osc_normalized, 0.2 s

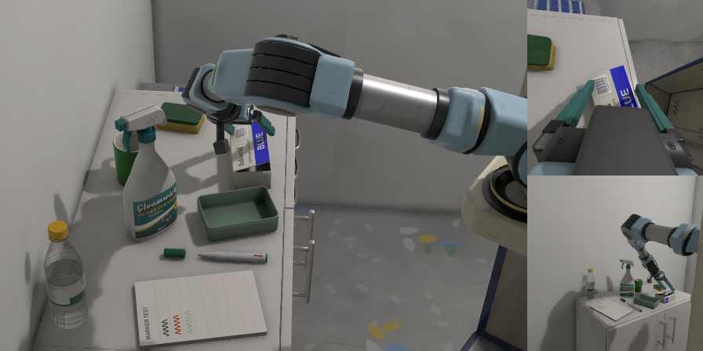R 78 -728 73, -66 -6 -75, -30 93 20, 78. Camera 1284 134 1109, -65 -45 -61, -58 81 3

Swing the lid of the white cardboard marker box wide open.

[-0.004, 0.005, 0.017, 0.004, -0.001, 0.001, -1.00]
